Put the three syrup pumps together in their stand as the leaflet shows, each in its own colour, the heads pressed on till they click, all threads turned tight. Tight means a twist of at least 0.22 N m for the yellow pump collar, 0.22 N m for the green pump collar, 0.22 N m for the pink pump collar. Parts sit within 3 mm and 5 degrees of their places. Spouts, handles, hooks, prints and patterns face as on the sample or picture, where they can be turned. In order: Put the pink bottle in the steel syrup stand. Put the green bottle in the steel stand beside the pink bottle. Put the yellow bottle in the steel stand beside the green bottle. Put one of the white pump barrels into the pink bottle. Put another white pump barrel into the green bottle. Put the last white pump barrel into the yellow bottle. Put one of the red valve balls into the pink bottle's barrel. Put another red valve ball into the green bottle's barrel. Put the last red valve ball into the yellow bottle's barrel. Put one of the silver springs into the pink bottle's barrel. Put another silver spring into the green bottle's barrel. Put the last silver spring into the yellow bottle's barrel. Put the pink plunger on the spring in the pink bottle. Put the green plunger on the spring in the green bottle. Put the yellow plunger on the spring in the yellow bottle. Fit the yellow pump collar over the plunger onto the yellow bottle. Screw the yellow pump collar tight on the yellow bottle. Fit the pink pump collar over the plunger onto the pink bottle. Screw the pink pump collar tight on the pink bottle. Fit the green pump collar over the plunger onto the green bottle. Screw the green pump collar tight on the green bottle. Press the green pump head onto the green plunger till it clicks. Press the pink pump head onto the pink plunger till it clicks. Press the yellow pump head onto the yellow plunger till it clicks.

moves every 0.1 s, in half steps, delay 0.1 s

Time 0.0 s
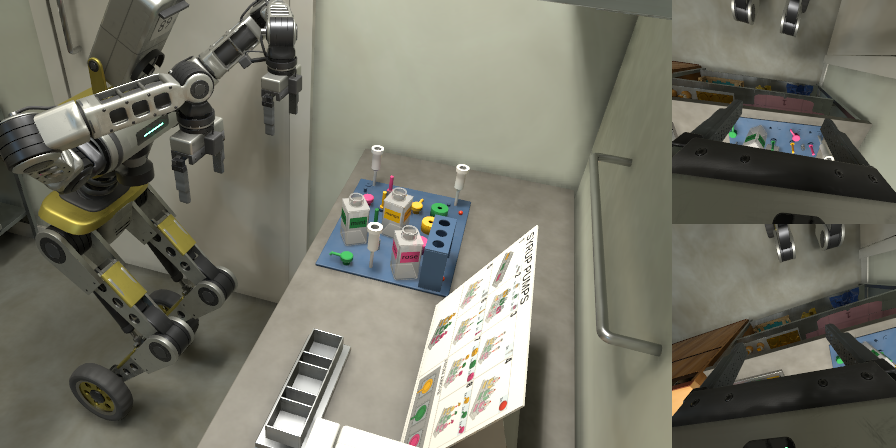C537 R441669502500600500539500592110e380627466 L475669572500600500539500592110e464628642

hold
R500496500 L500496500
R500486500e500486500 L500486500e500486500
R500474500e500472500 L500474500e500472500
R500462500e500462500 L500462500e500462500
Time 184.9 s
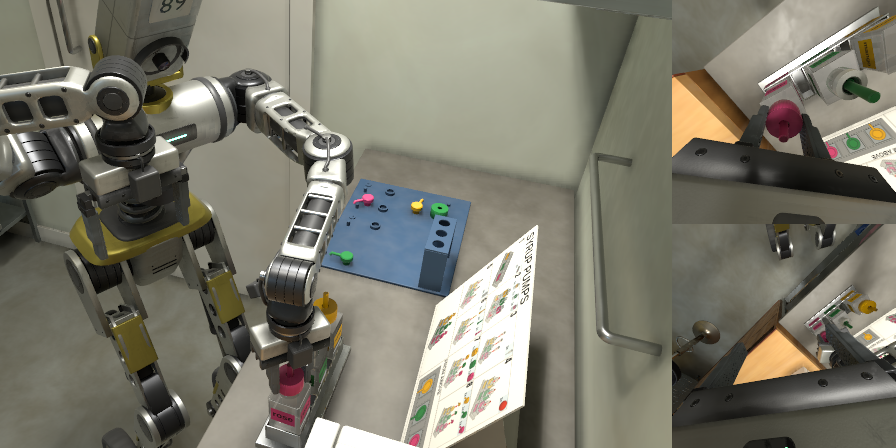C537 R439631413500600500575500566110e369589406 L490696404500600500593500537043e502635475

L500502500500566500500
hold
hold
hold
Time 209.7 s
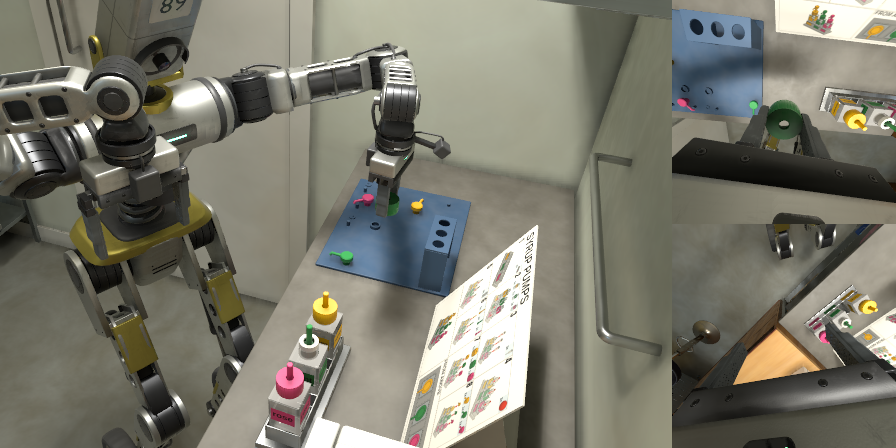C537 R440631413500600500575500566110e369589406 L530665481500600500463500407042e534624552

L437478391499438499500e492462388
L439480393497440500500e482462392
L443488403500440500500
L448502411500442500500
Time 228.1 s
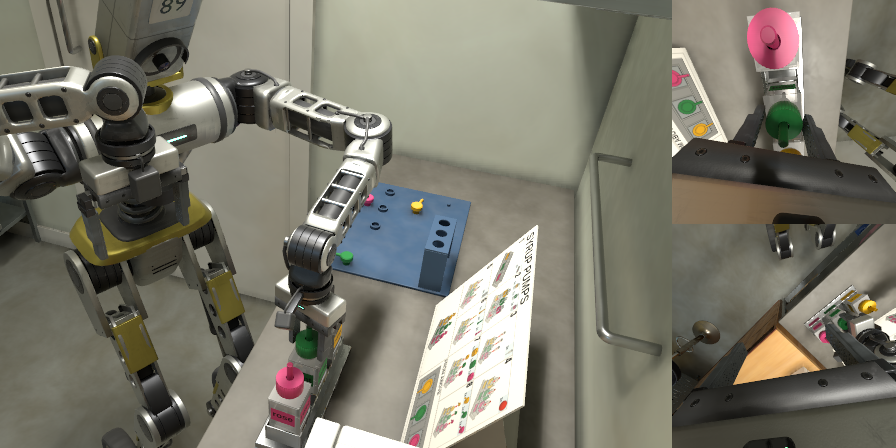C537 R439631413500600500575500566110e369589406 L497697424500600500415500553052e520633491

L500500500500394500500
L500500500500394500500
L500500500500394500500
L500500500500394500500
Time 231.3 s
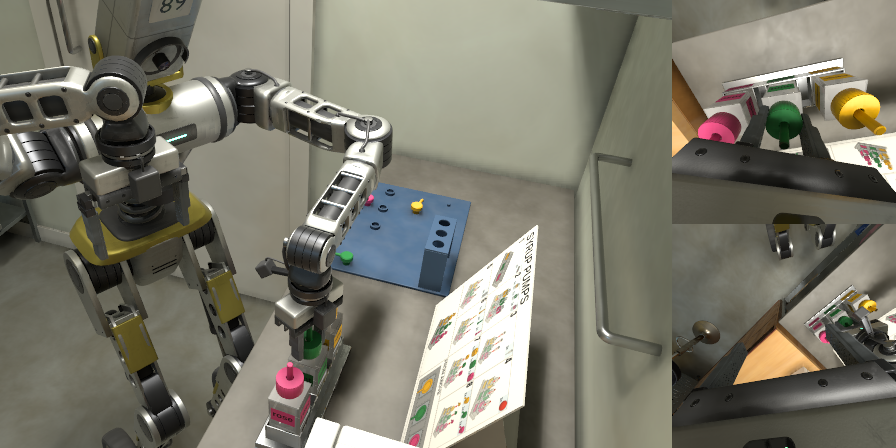C537 R439631413500600500575500566110e369589406 L497698424500600500574500567042e520635491

L499500499500578500500
L499500499500562500500
L500500500500540500500
hold
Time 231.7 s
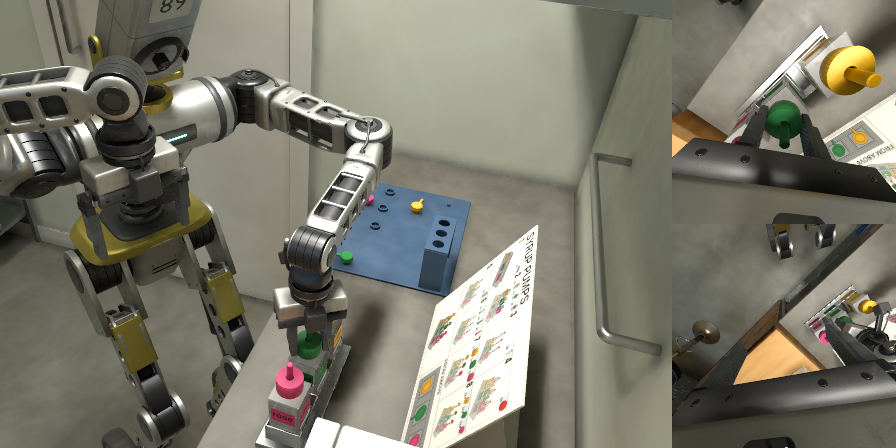C537 R440631413500600500575500566110e369589406 L497698424500600500597500523043e520635492

hold
L500500500500506500492
hold
L500500500500504500511
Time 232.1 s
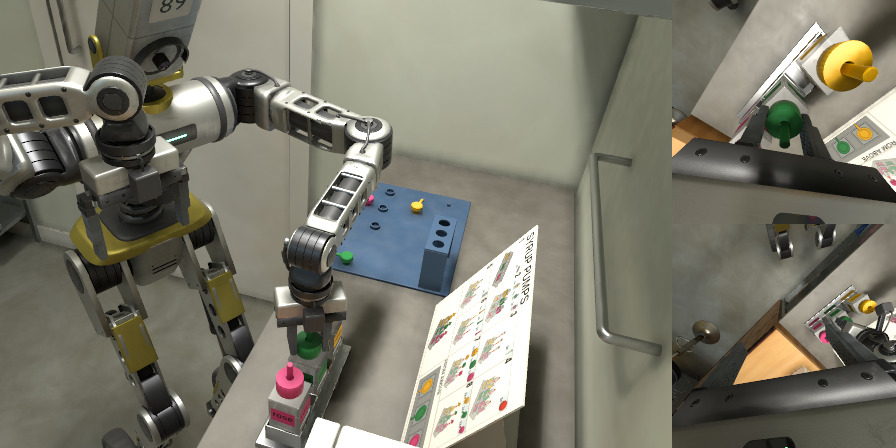C537 R439631413500600500575500566110e369589406 L497698424500600500598500520043e520635492

hold
hold
hold
L499486501
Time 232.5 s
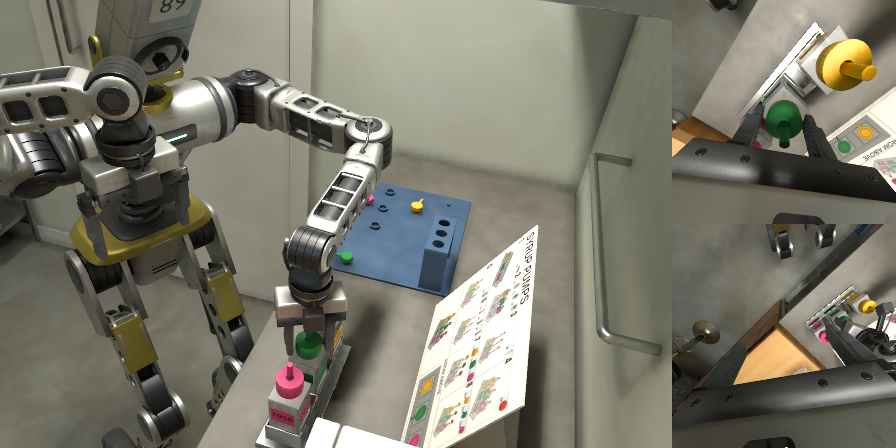C537 R439631413500600500575500566110e369589406 L497698424500600500598500518054e520636492

L500462500
L503440506500498500500
L504430516500496500500
L508436543500488500500
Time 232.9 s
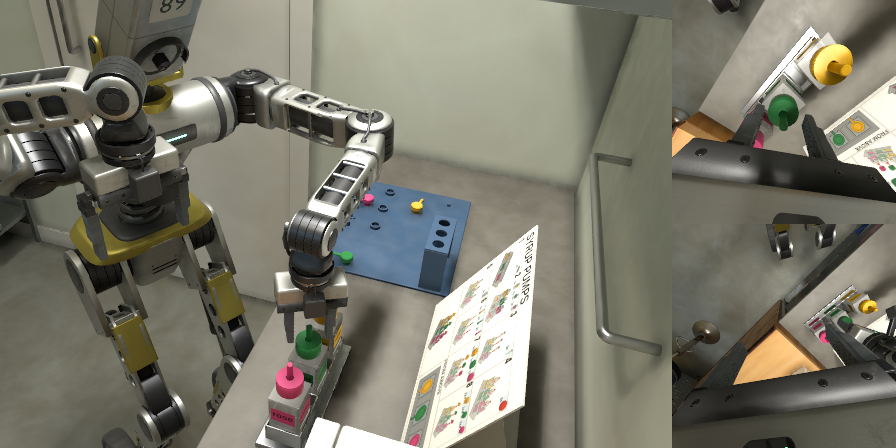C537 R439631412500600500575500566110e369589406 L497689425500600500598500519054e521632492

L518454580500474500500
L525482607500466500500
L527512615500462500500
L526538617501460501490e540508608
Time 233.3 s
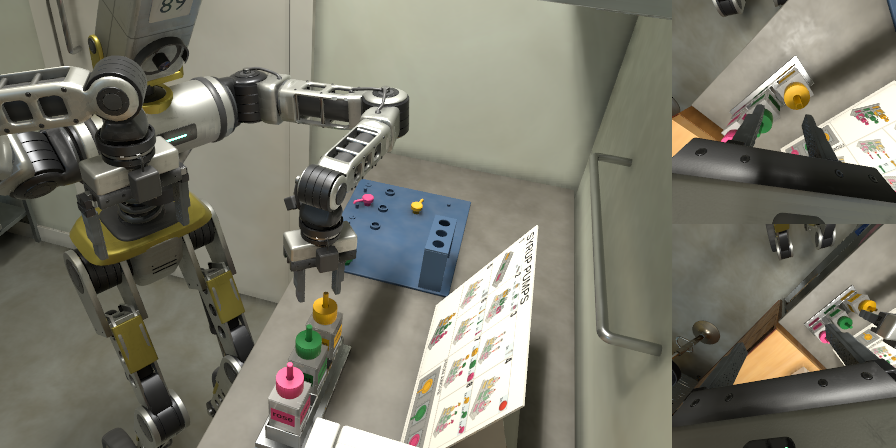C537 R439631413500600500575500566110e369589406 L501681442500600499593500538054e529627506

L526552614501462501500e530518607
L525558612501464501500e522524609
L523560611501464501500
L525558609503464500500
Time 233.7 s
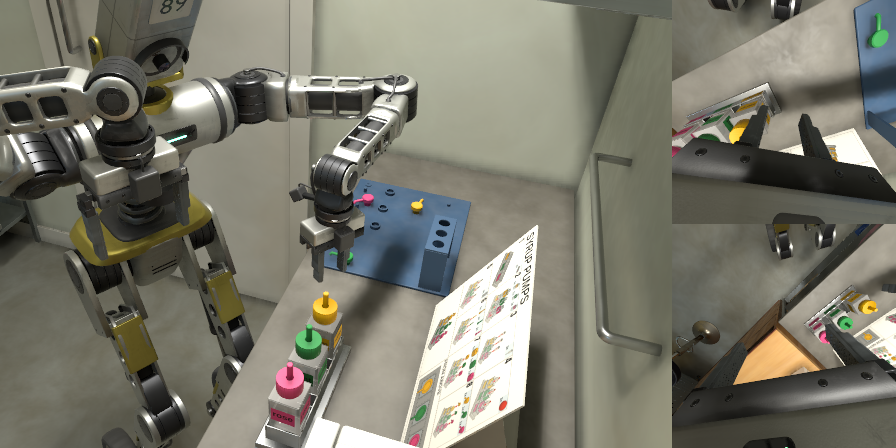C537 R439631413500600500575500566110e369589406 L506692467500600499578501562044e535630530

L525558609501464499500
L525558609500464500500
L525558609501464501500
L525556609501464501500
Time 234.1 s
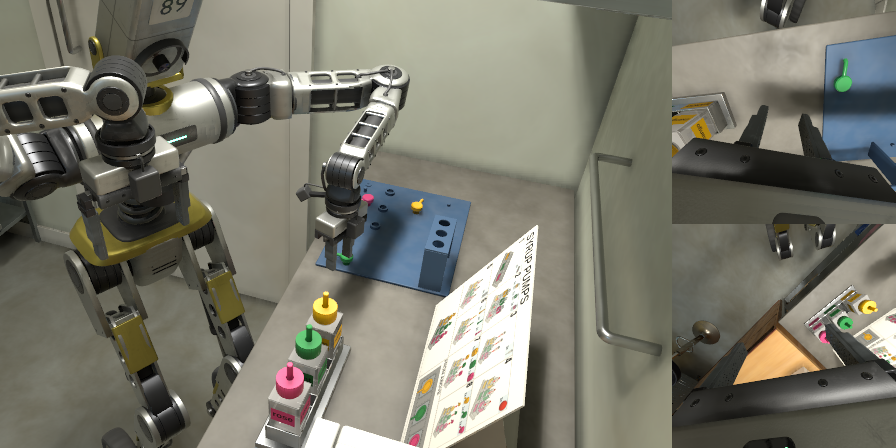C537 R439631413500600500575500566110e369589406 L511704491500600499559501581044e534637555

L523556605500466500500
L519548592501470499500
L514534567501478499500
L509520538500488500500
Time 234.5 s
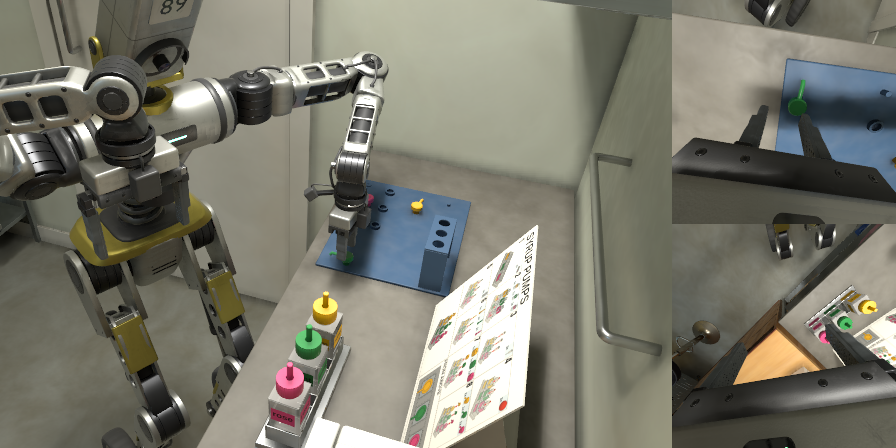C537 R439631413500600500575500566110e369589406 L515716512500600500538500593044e524639579

L505508517
L501502504
hold
hold
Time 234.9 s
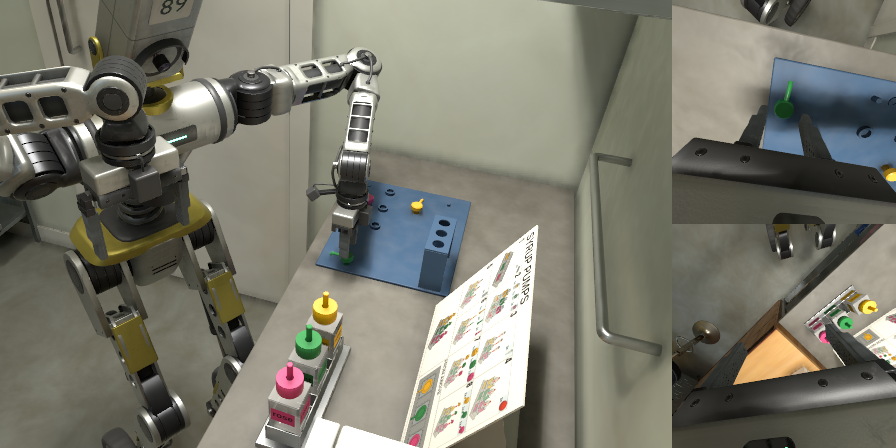C537 R439631413500600500575500566110e369589406 L516717515500600499535500594044e520639584

L500520500
L501540499
L501542499
L500532500
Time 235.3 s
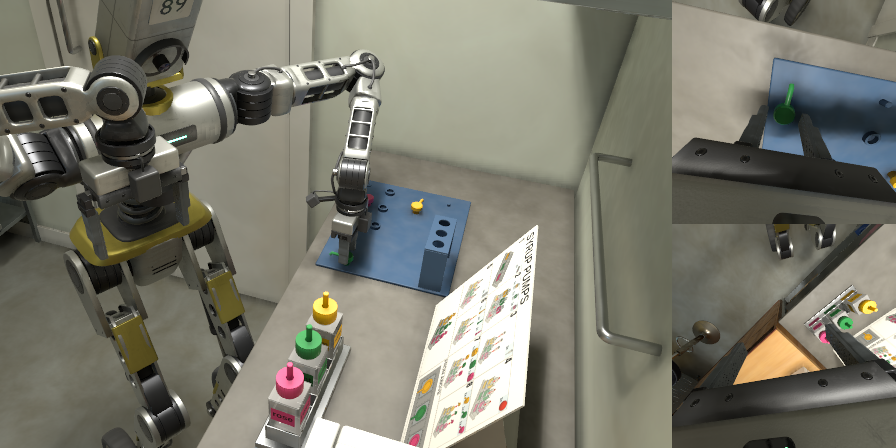C537 R439631413500600500575500566110e369589406 L516723515500600500535500594044e521640582

L499518501
hold
hold
L500500500500498500478
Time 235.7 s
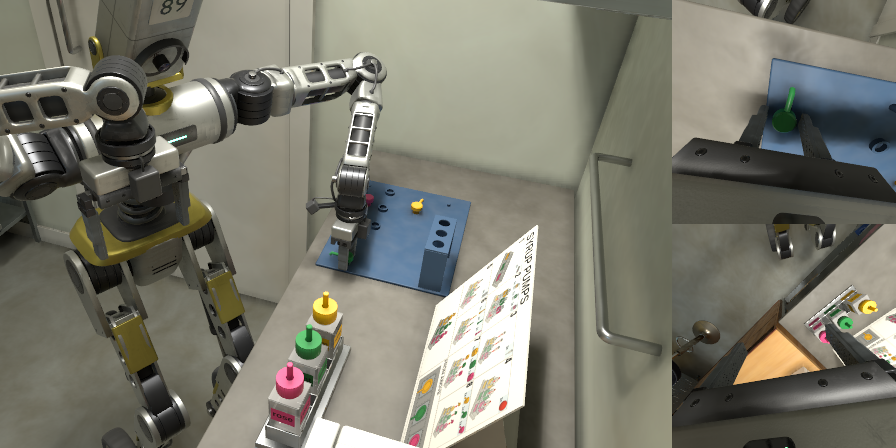C537 R439631413500600500575500566110e369589406 L516726515500600500535500594044e522640580

hold
hold
hold
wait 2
L497476489500500500490
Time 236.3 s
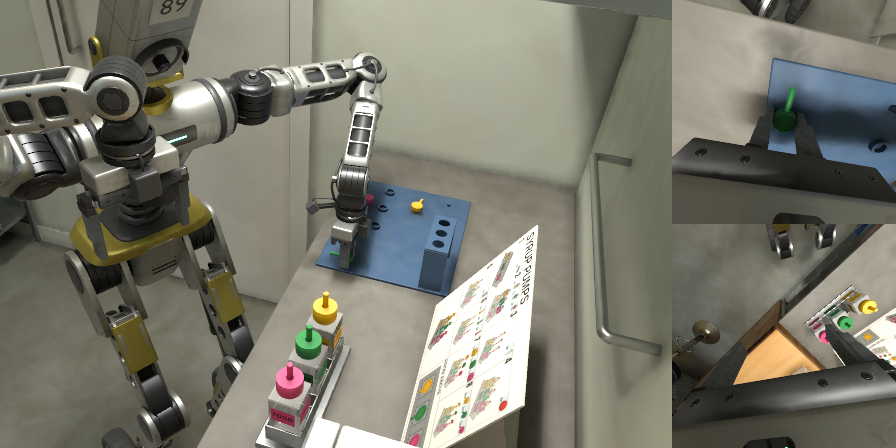C537 R439631413500600500575500566110e369589406 L516726515500600500534500594029e522640580

L494450470
L487434438e531492451
L481428410
L478424399
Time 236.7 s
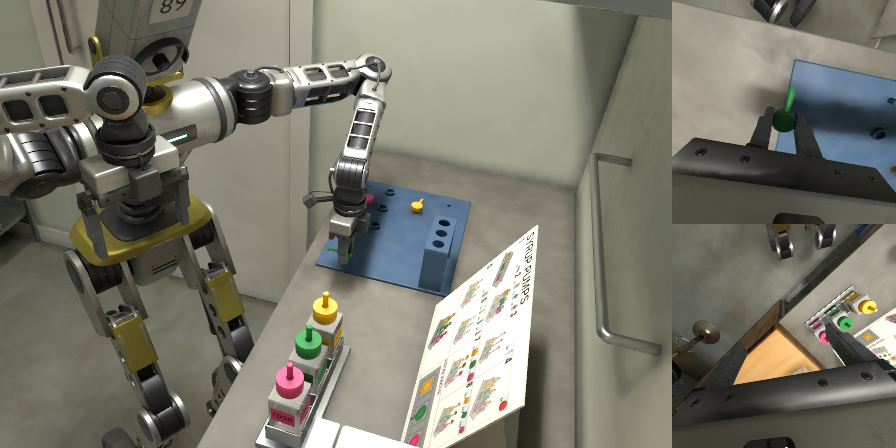C537 R439631413500600500575500566110e369589406 L514715506500600500534500594028e525640576

L477424398500498500500
L478424396
L477424395
L477424395e511462384
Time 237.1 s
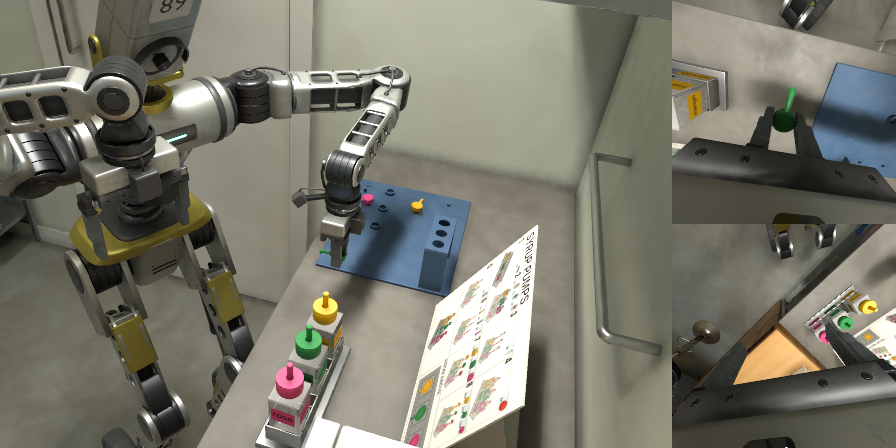C537 R439631413500600500575500566110e369589406 L510698483500600500533500594028e534636553

L475424396500498500500
L477426395
L477430392
L474444386
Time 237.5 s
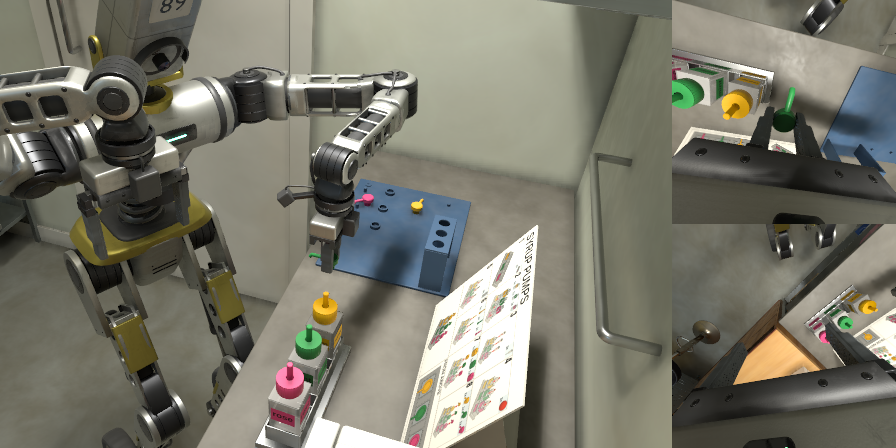C537 R439631413500600500575500566110e369589406 L505682460500600500532500595028e535628529

L473460382
L473478376499498499500
L476490382
L481504410
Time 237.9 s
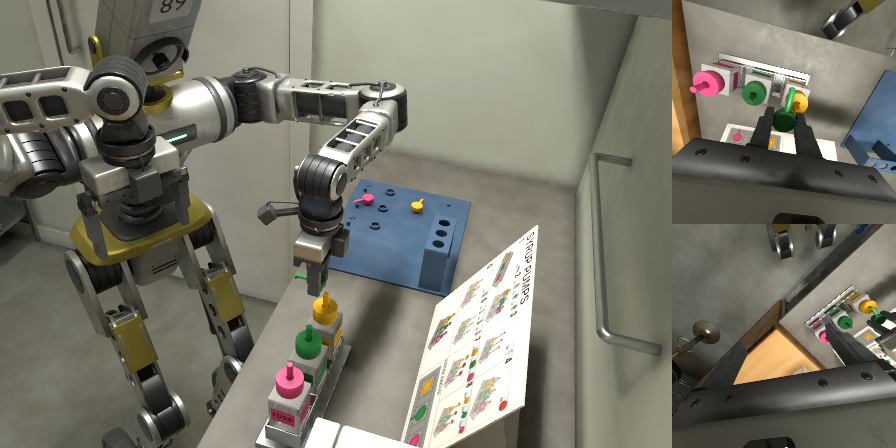C537 R439631413500600500575500566110e369589406 L499674435500600501531499595028e527623504

L488510442497500500500
L496510470
Le494496494
hold
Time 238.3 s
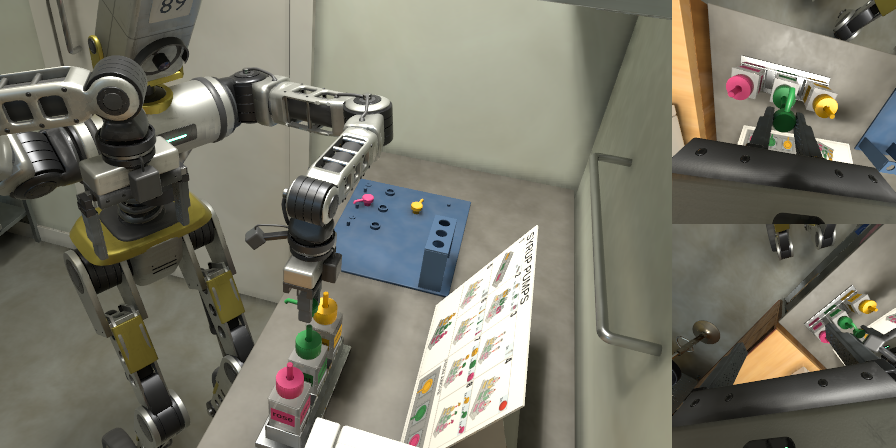C537 R439631413500600500575500566110e369589406 L497676424500600500531500595028e520624492

hold
L501516501500498500500
L501530501
L500534503
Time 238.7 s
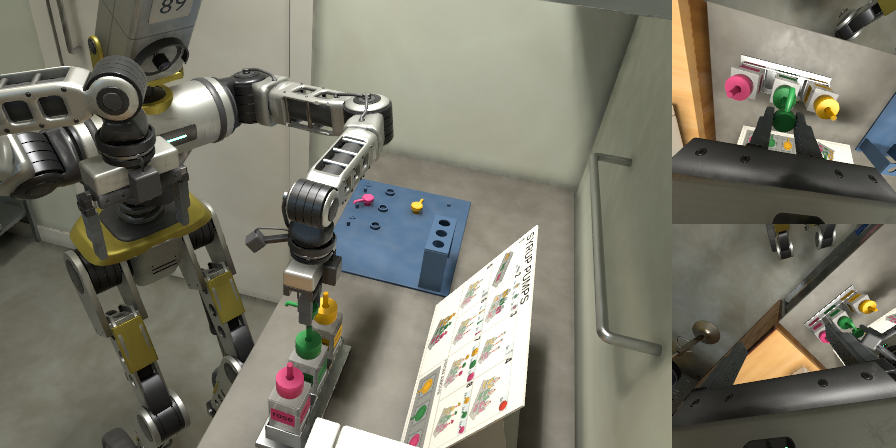C537 R439631413500600500575500566110e369589406 L497678424500600500531500595028e520624492

L501530501
L501524501
L500520500
L500514500
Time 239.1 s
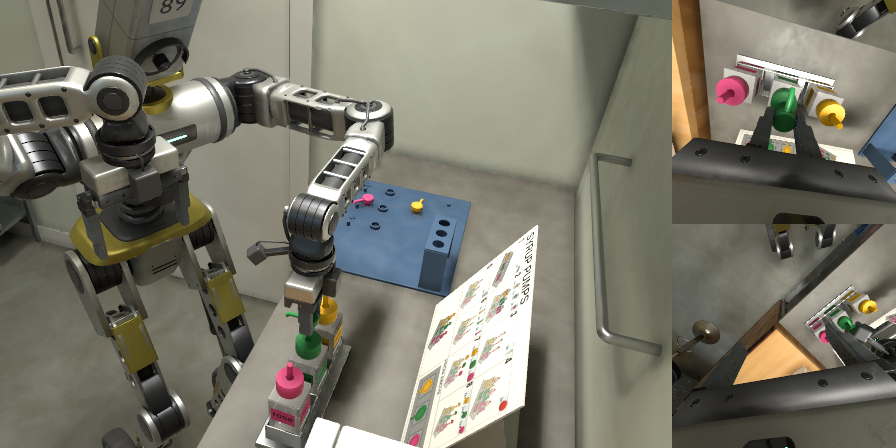C537 R439631413500600500575500566110e369589406 L497683424500600499530500595028e520627492

hold
hold
L499520501
L499530501
L499534501
